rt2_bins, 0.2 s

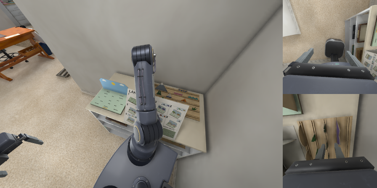R 309 -646 971, 0 0 -100, 21 -98 0, 30. L 420 150 1153, 0 0 -100, 0 -100 0, 110. Base. Head -58 52. Camera 13 -66 1589, 33 -52 -79, -85 -53 0

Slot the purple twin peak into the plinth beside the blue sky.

0 124 125 126 128 128 128 184 128 128 128 128 128 128 0 128 128 128 128 128
